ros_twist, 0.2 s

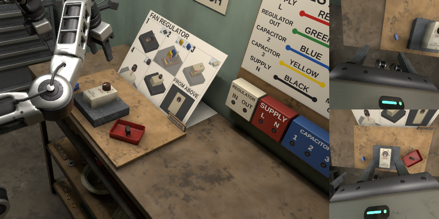R 555 12 244, 34 16 -93, 42 -91 0, 52. L 449 217 175, 28 3 -96, 6 -100 -1, 82. Camera 236 -784 707, 47 63 -61, 85 -51 13

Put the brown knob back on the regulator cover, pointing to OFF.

finished: true
